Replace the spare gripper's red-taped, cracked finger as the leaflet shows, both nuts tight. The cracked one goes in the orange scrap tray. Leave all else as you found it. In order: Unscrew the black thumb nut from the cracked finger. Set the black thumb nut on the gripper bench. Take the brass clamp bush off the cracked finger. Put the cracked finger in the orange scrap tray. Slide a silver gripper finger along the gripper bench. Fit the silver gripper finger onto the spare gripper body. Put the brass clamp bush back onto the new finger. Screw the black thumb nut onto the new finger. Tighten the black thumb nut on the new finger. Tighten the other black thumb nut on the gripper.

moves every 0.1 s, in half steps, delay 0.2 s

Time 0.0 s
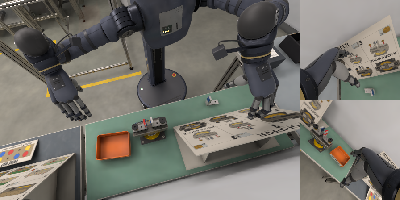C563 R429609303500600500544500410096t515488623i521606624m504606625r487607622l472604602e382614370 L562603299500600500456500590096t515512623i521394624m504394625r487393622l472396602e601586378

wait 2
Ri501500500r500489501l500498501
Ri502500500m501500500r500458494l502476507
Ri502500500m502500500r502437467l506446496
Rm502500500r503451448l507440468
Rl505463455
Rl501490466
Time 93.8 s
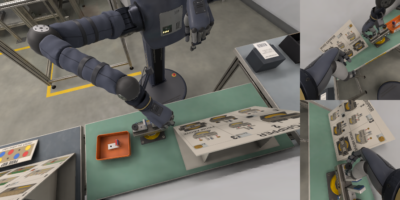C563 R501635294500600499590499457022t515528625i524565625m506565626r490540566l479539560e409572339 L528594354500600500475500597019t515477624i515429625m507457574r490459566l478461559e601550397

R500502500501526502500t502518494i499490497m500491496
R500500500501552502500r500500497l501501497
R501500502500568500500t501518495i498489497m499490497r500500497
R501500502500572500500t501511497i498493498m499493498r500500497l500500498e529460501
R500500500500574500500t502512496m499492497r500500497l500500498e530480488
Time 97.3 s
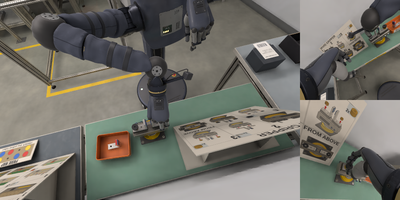C563 R502635294500600500505500400017t513532624i524562625m507566626r490542556l478542551e425561335 L528594354500600500475500597019t515477624i515429625m507457574r490459566l478461559e601550397

R496500500500448500500t500498500i500502500m500503500
R497500502502422499500t500497500i500503500m500504500
R497500502502414499500t499497500i500504500m500504500
R498500501499414498500t502503500i499501500m499495499r500499509l501498508e446548515
R500500500499418498500i499500500
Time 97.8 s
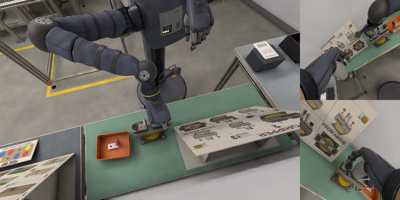C563 R501635294499600500544501410025t513528624i525566625m507570626r490541557l478541552e416565337 L528594354500600500475500597019t515477624i515429625m507457574r490459566l478461559e601550397

R500498500501422497500i499501500
R500498500501438497500t502505499i499498500m500498499r500501501l500500501
R500498500499468498500t501512496i499494499m500495498r500501498l501501498
R501498502499504498500t501516495i499492498m500493497r500500497
R501498502500540500500t499512496i500495499m500495498r500500497l501501497
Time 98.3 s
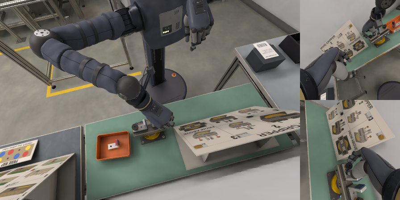C563 R501635294500600500590500455021t516531624i523566625m506567625r490540565l479539559e408575339 L528594354500600500475500597019t515477624i515429625m507457574r490459566l478461559e601550397

R503498501500564500500i500495499m500493498r500500497
R503498501500574500500r500500497l500500498
R502498499500576500500t503512496r500500497l500500498e533464493
R501498497500582500500t506515496m499490496r500500497l500500498
R501498497500590500500t509517495i499496498m499488495l500501498
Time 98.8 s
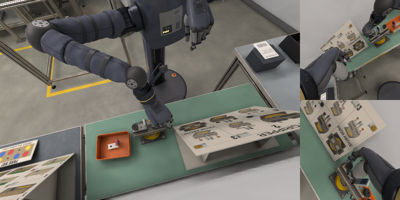C563 R501635295500600500561500421018t510532623i524563625m507568626r490540561l479540555e411568340 L528594354500600500475500597019t515477624i515429625m507457574r490459566l478461559e601550397

R501498497500584500500t510518494i498495498r500501497l500501498e573458480
R499498498498552501500t511518495l500501498
Rt513518495l500501498
R496498498500506500500r499501499
Rt515518494
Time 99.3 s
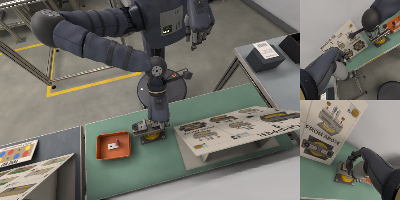C563 R502635294500600499506499400016t507533623i525562624m507567625r491541557l479541552e425560336 L528594354500600500475500597019t515477624i515429625m507457574r490459566l478461559e601550397

hold
Rt509512497i499495499m499494498r500501500
Rt501503500i500498500m500499500r501500500
Rt498499500i500501500m500502500
Rt499498500i500502500m500503500r500499500
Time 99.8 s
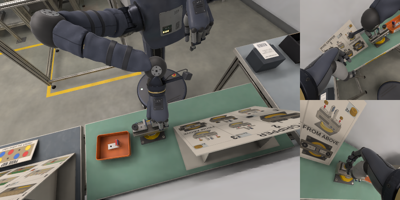C563 R501635294500600499504499400018t510532624i524564625m506566625r490542556l478542551e425559336 L528594354500600500475500597019t515477624i515429625m507457574r490459566l478461559e601550397

Rt500497500i500503500m500504500
Rt501497500i500504500m500504500
Rt501497500i500501500m500501500
Rt503496500i500501500r500500503l500499501
Rt504496500i499501500r500499503l500498505
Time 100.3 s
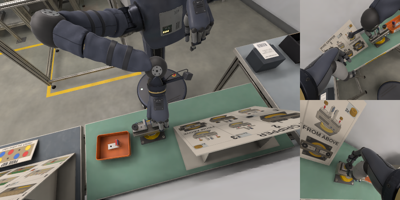C563 R501635294500600500504500400026t508528624i525568625m507571625r490541556l478542551e426559336 L528594354500600500475500597019t515477624i515429625m507457574r490459566l478461559e601550397

Rt505497500r500499507l500499504
R498494501t504497500i499503500m500501500l500499503
R498478501l500500502
R497456502500498500500r500500503
R490436504500496500500l501500502
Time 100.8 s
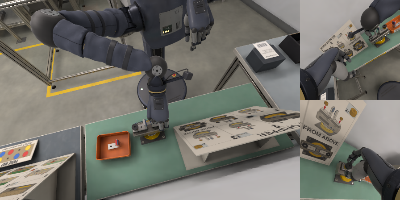C563 R501634294500600500504500400032t514523624i524570625m507570625r490540563l478540556e426559336 L528594354500600500475500597019t515477624i515429625m507457574r490459566l478461559e601550397

R475424506500492500500t500494500i500506500m500507500
R449424513500490500500t500485500i500515500m500515500l500500502
R426432518502490499500t500483500i500517500m500517500
R410446522502490499500e402556548
R402458524501490502500l501499501e406576546
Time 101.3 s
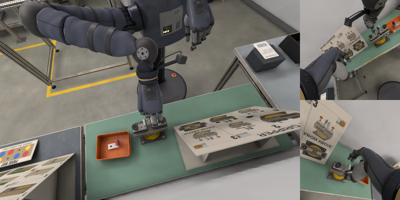C563 R494617296500600499510499401054t515513624i523582625m507581625r490540566l478540558e416557343 L528594354500600500475500597019t515477624i515429625m507457574r490459566l478461559e601550397

R400470526501490502500
R398480527501490502500
R398486527501490502500
R403492526501490502500
R419496521501492502500
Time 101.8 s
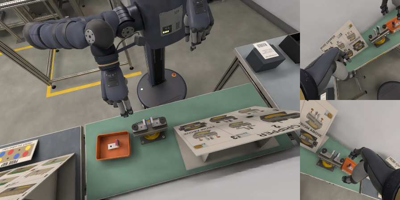C563 R468607303501600500519500402070t515504624i523589625m507589625r490540566l479539560e392578356 L528594354500600500475500597019t515477624i515429625m507457574r490459566l478461559e601550397

R439500515499494503500
R469500508
hold
R500500500
hold
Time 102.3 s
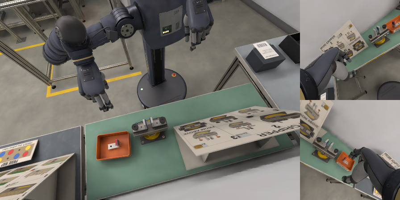C563 R452607307501600499525499403070t515504624i523589625m507589625r490540566l479539560e386605360 L528594354500600500475500597019t515477624i515429625m507457574r490459566l478461559e601550397

hold
hold
hold
hold
hold
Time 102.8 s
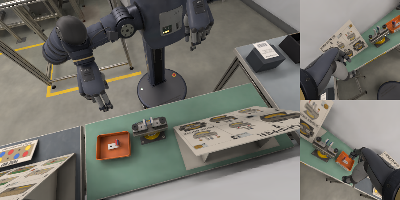C563 R452607307500600500525500403070t515504624i523589625m507589625r490540566l479539560e386604360 L528594354500600500475500597019t515477624i515429625m507457574r490459566l478461559e601550397

hold
hold
hold
hold
hold
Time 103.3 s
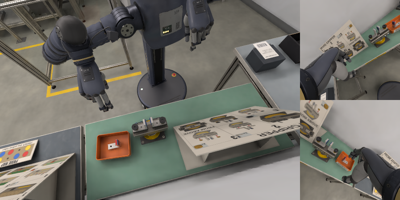C563 R452607307500600500525500403070t515504624i523589625m507589625r490540566l479539560e386604360 L528594354500600500475500597019t515477624i515429625m507457574r490459566l478461559e601550397

done
